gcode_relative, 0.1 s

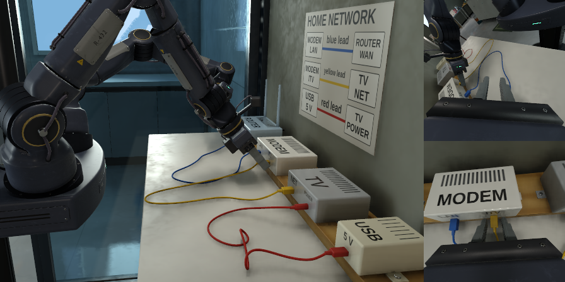R 591 -103 43, 64 -5 -77, -8 -100 0, 32. L 503 134 116, -39 -76 -52, -49 65 -58, 24. Base. Camera 252 -972 372, 22 93 -28, 97 -22 0

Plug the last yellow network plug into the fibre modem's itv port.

T1 G91 G1 X-0.4 Y-0.1 Z1.4 A0.0 B0.0 C0.0 S39.8
